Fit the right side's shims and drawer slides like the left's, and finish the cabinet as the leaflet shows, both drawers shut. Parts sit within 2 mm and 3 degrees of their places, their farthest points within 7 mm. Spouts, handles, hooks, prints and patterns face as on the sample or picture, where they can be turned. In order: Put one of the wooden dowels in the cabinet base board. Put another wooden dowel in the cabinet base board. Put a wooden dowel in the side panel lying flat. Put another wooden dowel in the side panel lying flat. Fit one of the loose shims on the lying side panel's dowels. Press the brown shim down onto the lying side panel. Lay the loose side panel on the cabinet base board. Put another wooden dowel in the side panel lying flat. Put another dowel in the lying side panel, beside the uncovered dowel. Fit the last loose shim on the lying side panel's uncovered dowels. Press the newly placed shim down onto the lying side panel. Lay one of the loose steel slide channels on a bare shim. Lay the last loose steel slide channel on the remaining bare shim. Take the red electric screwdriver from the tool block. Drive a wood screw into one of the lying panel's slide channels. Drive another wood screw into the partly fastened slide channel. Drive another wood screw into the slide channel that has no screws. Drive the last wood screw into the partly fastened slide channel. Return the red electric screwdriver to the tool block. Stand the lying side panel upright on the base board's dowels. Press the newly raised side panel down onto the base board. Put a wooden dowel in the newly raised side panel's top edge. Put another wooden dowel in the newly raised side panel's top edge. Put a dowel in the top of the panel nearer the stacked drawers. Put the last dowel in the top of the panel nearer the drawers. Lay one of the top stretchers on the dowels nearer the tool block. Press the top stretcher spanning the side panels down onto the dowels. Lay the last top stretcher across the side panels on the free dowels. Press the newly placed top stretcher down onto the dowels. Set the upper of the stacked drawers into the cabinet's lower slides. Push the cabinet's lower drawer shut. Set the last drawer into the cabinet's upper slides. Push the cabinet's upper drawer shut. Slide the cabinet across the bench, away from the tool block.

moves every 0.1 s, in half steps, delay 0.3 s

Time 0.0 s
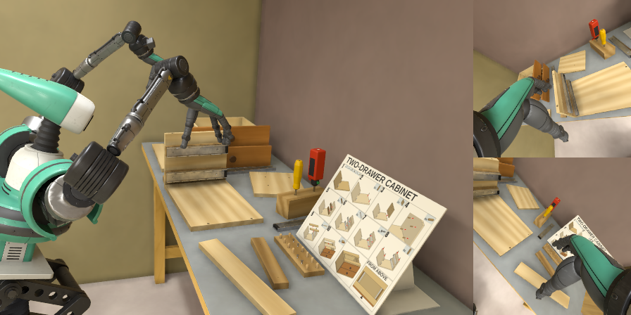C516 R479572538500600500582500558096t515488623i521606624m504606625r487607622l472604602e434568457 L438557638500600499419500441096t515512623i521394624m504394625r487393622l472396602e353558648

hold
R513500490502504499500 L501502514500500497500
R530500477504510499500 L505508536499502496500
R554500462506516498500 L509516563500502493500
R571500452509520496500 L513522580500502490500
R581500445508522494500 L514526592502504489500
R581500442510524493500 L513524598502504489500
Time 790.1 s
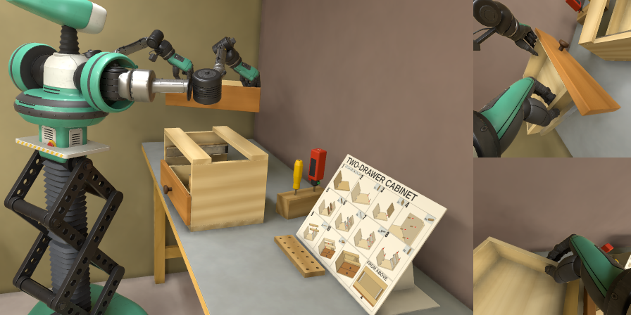C516 R516562700509591541597501477004t515536624i522555626m506555626r490543556l478542551e471547607 L448563716509591540402500522004t515465624i522446626m507446625r490457556l478458551e349547739

Li500519491 B443530418
Li502521490m499510495 B441530417
B442530418
Lt502469486i499518492m498511494 B444529421
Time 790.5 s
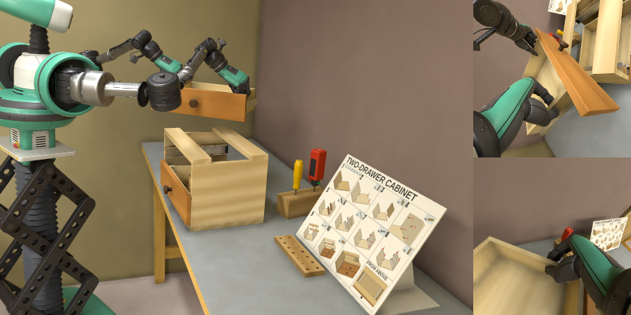C516 R502562652518591538590501456004t515536624i522555626m506555626r490543556l478542551e438548571 L440563683518591537410500543004t514466624i518447625m507446625r490457556l478458551e348547726

R498496504 Li498516492 B447527425
B451524431
Li499518492m499510495 B456521439
B463518448
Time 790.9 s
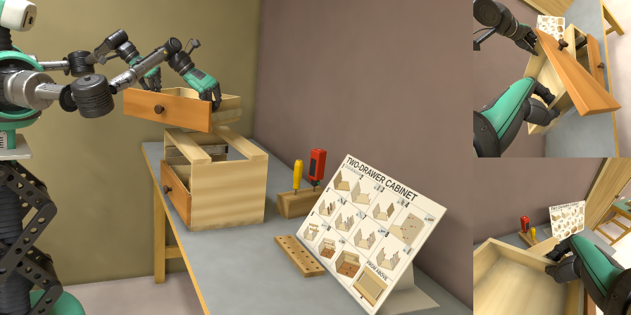C516 R473562601527591532576501435004t515536624i522555626m506555626r490543556l478542551e396548542 L420562647527591532423501564004t515466624i521447626m506446625r490457556l478458551e344547714

B470514458
Lt503470486i501521490 B478510469
B486506481
Lt502470486i500520490m501509495
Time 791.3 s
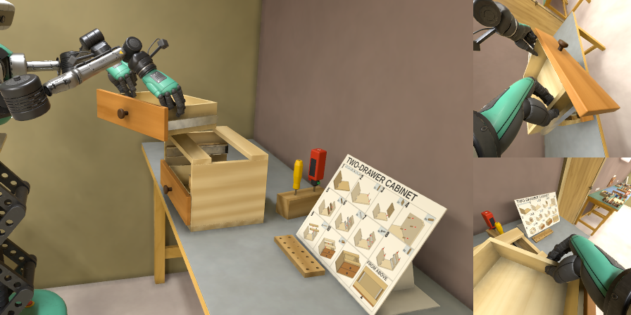C516 R453562579531591528566500425004t515536624i522555626m506555626r490543556l478542551e364548528 L407562631531591528432501574004t514465624i517446626m505446625r490457556l478458551e339547706

Li498517492
Li497515493m500510495
Rt504530485m499486493 Li497514494
hold
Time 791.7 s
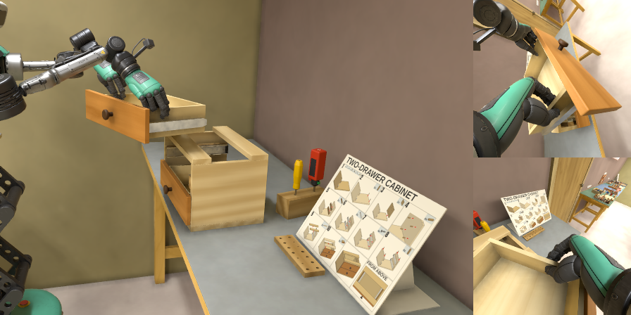C516 R448562574532591527564500423004t515536624i522555626m506555626r490543556l478542551e357548526 L404562628532591527435501576004t516466624i524447626m506446625r490457556l478458551e338547705

Li497515493
Rm502488494 Li495512495
hold
Li495514494
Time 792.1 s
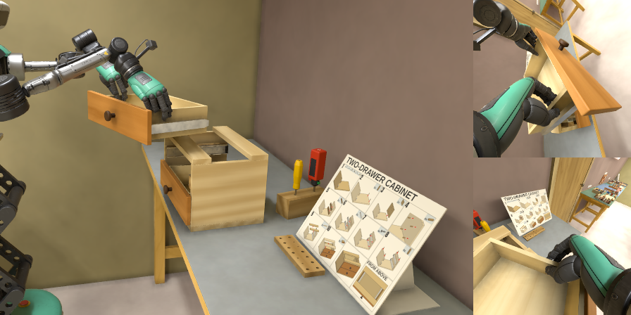C516 R449562574532591527564501423004t514536624i522555626m503555626r490543556l478542551e358548526 L404562628532591527435501576004t516465624i526447626m506446625r490457556l478458551e338547705

hold
Lt500471487i496516493
R494486499500502500500 L497486502500502500500
R493470498500504500500 L500472503500504500500
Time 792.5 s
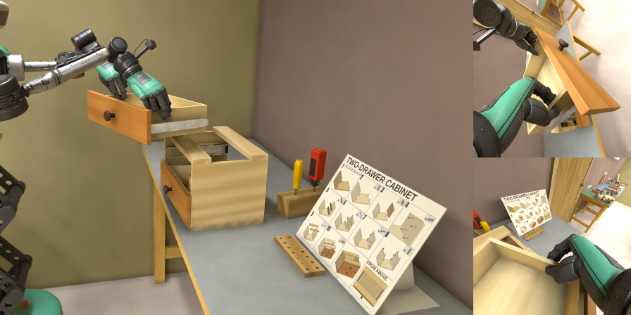C516 R449562574532591527564501423004t514536624i522555626m505555626r490543556l478542551e357548526 L404563628532591527435501576004t515465624i523446626m505446625r490457556l478458551e338547705

R477460492500506500500 L490462503500506500500
R452460486500510500500 L471462502500510500500
R426476478500512500500 L449476498500512500500
R408500474500514500500 L436500495501514502500
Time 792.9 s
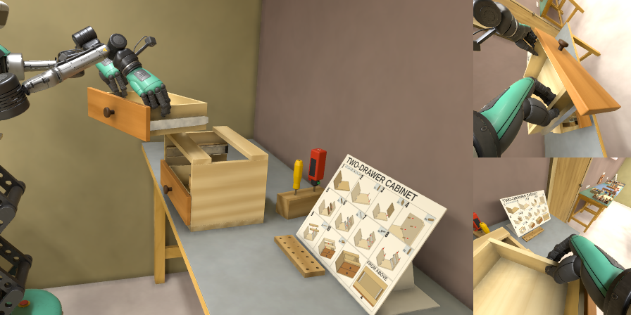C516 R446557573533591526561500421004t514536624i522555626m505555626r490543556l478542551e358546527 L403557628533591525437501578004t515465624i524446626m505446625r490457556l478458551e338545705

R414534475501516502500 L445534496501516502500
R436562481501516502500 L467564502501516502500
R460584487501516502500 L490584507501516502500
R477592492500514503500 L506588511501514502500
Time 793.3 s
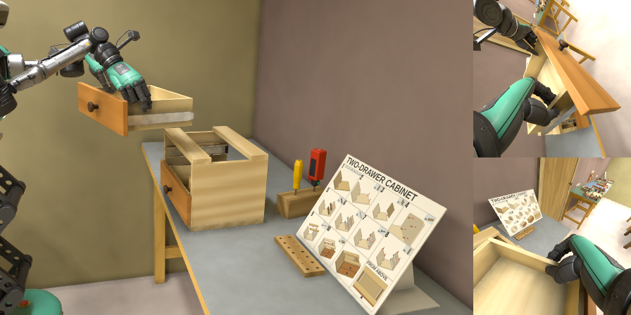C516 R431558568535591523554500416004t514536624i522555626m505555626r490543556l478542551e350547519 L393558627535591522444501583004t515465624i524446626m505446625r490457556l478458551e336547710

R484592495500512503500e484512489 L511590512501514502500e482546523
R482590496501512502500e488510491 L511588512500514500500e481542522
R479588496501514502500 L507588510500514500500
R479588496501514502500 L507588510501512502500
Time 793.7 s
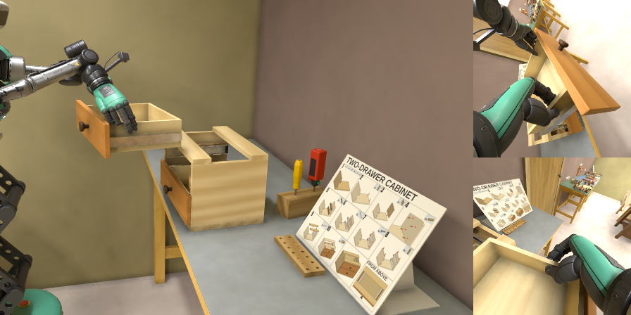C516 R426577566537591519545500411004t514536624i522555626m505555626r490543556l478542551e345551514 L394577629537591519453500588004t515465624i524446626m505446625r490457556l478458551e333558715

R483582498501512502500 L509582508501512502500
R486574498501510502500 L510572507500510500500t501471487i495517492m500509495
R489558498500506500500 L506558505500508500500
R492544499500504500500 L502544503i497519491
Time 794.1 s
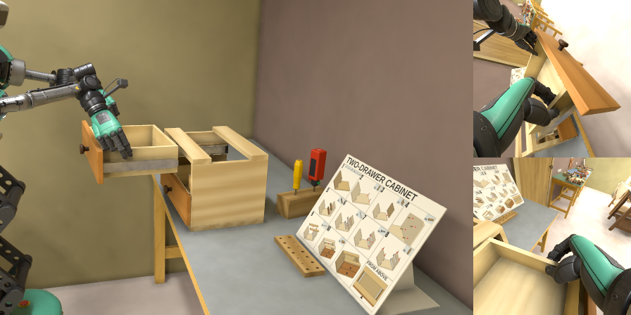C516 R422598565538591515535501406004t514536624i522555626m505555626r490543556l478542551e344554514 L397597631538591516462500593004t515465624i524446626m505446625r490457556l478458551e329567718

R494526499 L498526501500502500500t503471487i500522489m499510495
L498510501
Li497519491
Li496517492m500509496
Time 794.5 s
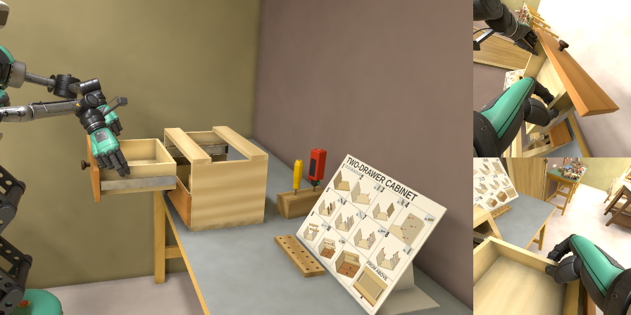C516 R421606565538591514533501405004t514536624i522555626m505555626r490543556l478542551e345557514 L397606632538591515465500594004t514465624i522446626m506446625r490457556l478458551e327572718

hold
Li495515494
R500496500 L500496500t499471487i493513494
R507496502502500499500t504530486m500487493 L507496502502502499500
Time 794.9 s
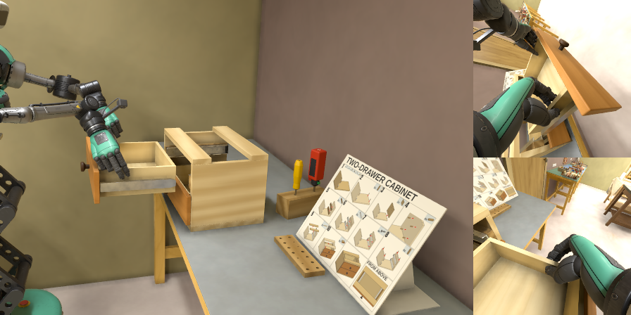C516 R421606565538591514533501405004t514536624i522555626m505555626r490543556l478542551e345557514 L398606632538591515465500594004t517466624i528447626m505446625r490457556l478458551e327572718

R515496506 L514496505t499471487i493516493
R517498510502500496500 L518498507502500496500i494517492
R517498510 L518496507i496519491m501509496
R513498508 L514496505i499522490
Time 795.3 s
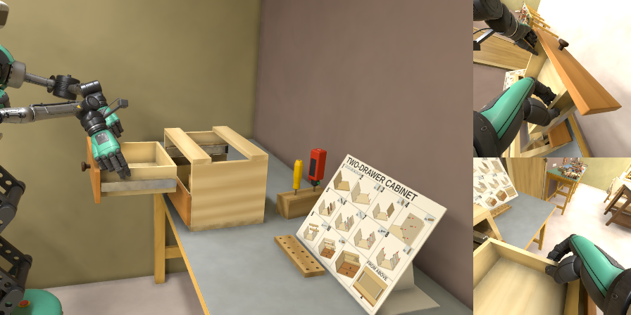C516 R423606566539591514533501405004t514536624i522555626m504555625r490543556l478542551e345557515 L400606632539591515465499594004t515465624i522446626m505446626r490457556l478458551e328572718

R511496504502500499500 L511496504502500499500i501523489
Li499520490m499510495
Li496517492
hold
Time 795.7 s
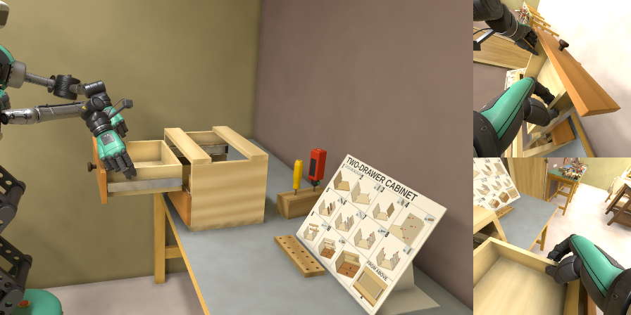C516 R426607567540590515533501405004t514536624i522555626m504555625r490543556l478542551e347558517 L403606634540590516465499594004t516466624i523447626m506446626r490457556l478458551e328571717

hold
Lt498471487i494514494m500508496
hold
R499496498
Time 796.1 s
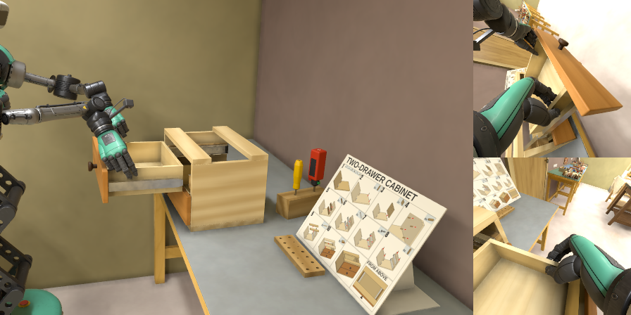C516 R426607567540590515532501405004t514536624i522554626m504555625r490543556l478542551e347558517 L403606634540590516465499593004t517466624i527447626m506446626r490457556l478458551e328571717

Lt498470487i493516493
R499496498
Lt499471487i495518492
Rt504530486m501488494 Li497521490m500510495
hold
R501496502500500497500 L502498503500500497500
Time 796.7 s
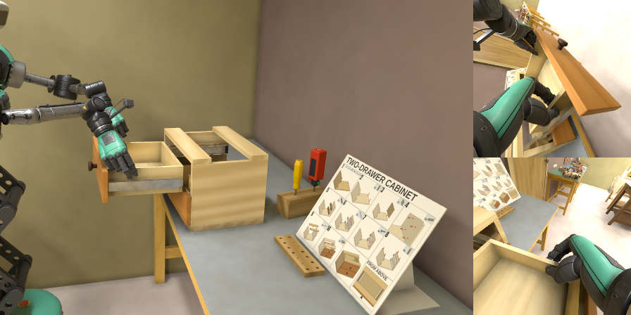C516 R426606567540590515532501405004t514536624i522555626m504555625r490543556l478542551e347558517 L403606633540590516465499594004t514465624i520446626m506445626r490457556l478458551e328571717

R505496504502498496500 L502498503502500496500i495517492
R506498505504498495500 L504498505504500495500
R508498504 L506500505502500496500i493515493
R508498504502500496500 L505500504500500497500
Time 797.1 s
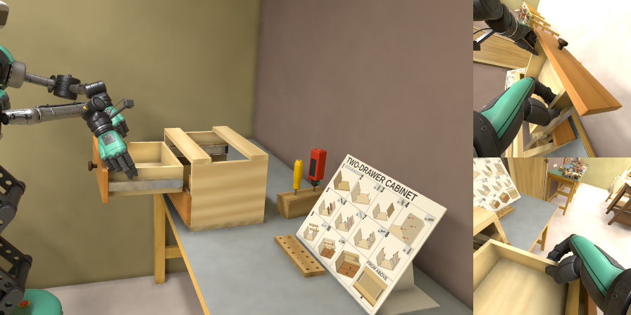C516 R427606567541590515532501405004t514536624i522554626m505555625r490543556l478542551e347558517 L403606634541590516465500594004t516465624i526447626m507446626r490457556l478458551e328571717

hold
Li494518492
hold
hold
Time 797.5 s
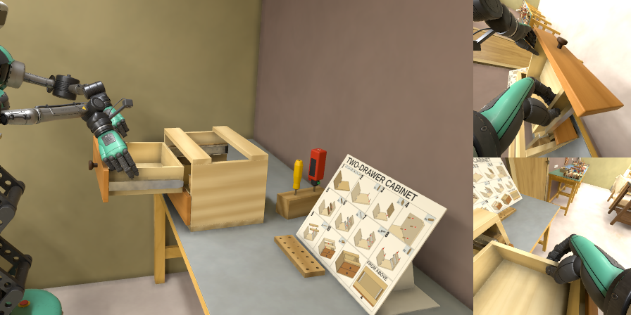C516 R427606567542589516533501406004t513536624i522554626m505555625r490543556l478542551e347558517 L403606634543589517464500593004t516465624i525446626m507446626r490457556l478458551e328572717

R506500505502500496500 L508500507502500499500
R510502507504500495500 L509500508503500498500
R510504507 L509502508
hold
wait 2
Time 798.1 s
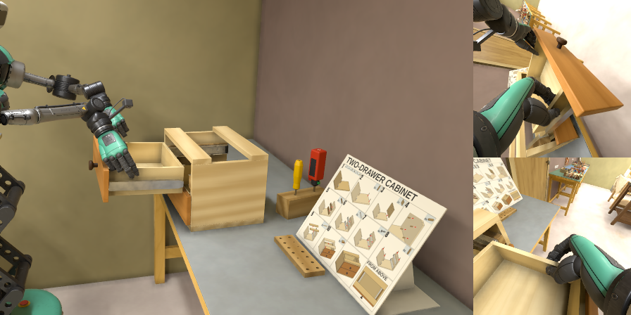C516 R427607567543589517533502406004t512535624i522554626m505555625r490543556l478542550e348559517 L404606634544588517464499593004t516465624i525447626m507446626r490457556l478458551e328572717

Rt507530486m500487494 L509500506502500499500
R509498506502500493500 L509500506502500496500
R512496506504500489500 L509500506502500493500
R512494506505500486500t507531486m498486492 L512500506503500490500
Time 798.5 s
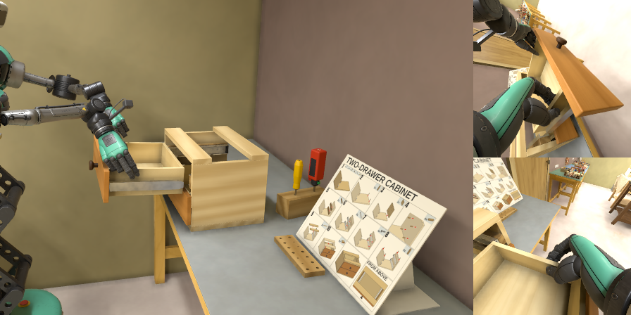C516 R428607568543589517534502406004t512535624i522554626m506555625r490543556l478542550e348559517 L404606634544588517464499593004t516465624i525447626m507446626r490457556l478458551e328572717

R513494508
R510498507503500490500t510531486m498486493 L512500506502500496500
R510498507m500488494
Rm501489495
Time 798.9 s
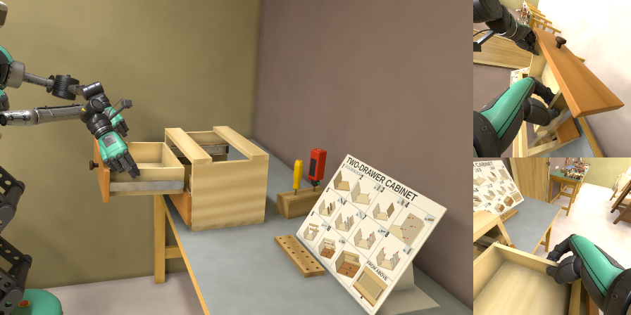C516 R428606568546587518534501406004t511535624i522554626m506554626r490543556l478542550e347559517 L404606634548586518464500593004t517465624i525447626m507446626r490457556l478458551e327572718

hold
Rt511532485m499487493 L512502506500500497500
R516500508504500492500 L517502510502498496500
R521500512e508498507 L523502510501498494500
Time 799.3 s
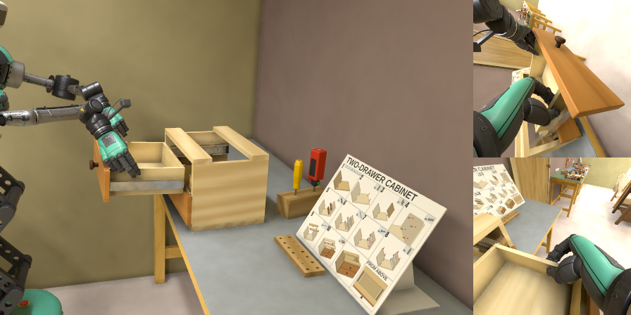C516 R428606568547587518534501406004t511535624i522554626m506554626r490543556l478542550e347559517 L404606634548586519464500593004t517465624i525447626m507446626r490457556l478458551e327572718

R526498515504500489500e509500508 L528504514502500493500
R529498516504502489500t512532485m498486492e509502508 L528504514
R525498514504502489500e508502507 L524504512501500494500
R521496512504500489500 L520502510501500494500
